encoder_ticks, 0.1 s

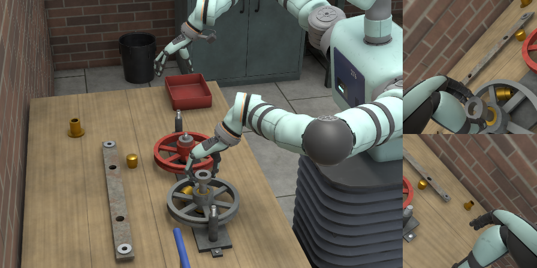R joints 85 97 -76 119 90 -64 69, 504 -340 175, 0 0 -100, 100 0 0, 81, tips 13 -10 103, 17 88 105, 4 90 105. L joints 98 58 -89 118 79 -85 117, 513 111 118, 0 0 -100, -100 -2 0, 32, tips 13 -16 104, 18 -62 105, 3 -61 105. Torso joints 216. Base. Camera 761 1247 970, -18 -83 -53, -98 21 0
3018,3157,1182,3405,3069,1325,2834,81,13,-10,103,17,88,105,4,90,105,3161,2706,1041,3390,2945,1079,3378,32,13,-16,104,18,-62,105,3,-61,105,216,0,0,2048

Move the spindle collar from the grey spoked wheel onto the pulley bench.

3018,3156,1182,3405,3069,1325,2834,81,13,-10,104,18,89,105,4,90,105,3173,2710,1046,3390,2965,1075,3371,17,14,-32,101,18,-52,103,3,-57,104,216,0,0,2048
